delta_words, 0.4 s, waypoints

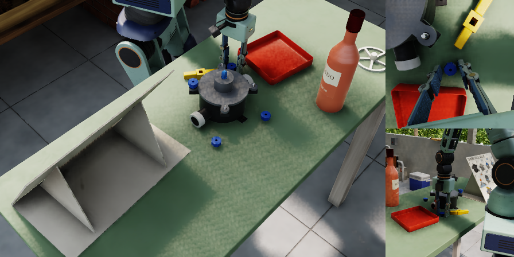R 117 968 1067, 0 100 0, -82 0 58, 39. Camera 992, 0 77 64, 100 0 0

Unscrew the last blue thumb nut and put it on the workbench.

R up 10 tipaway 0 open 1
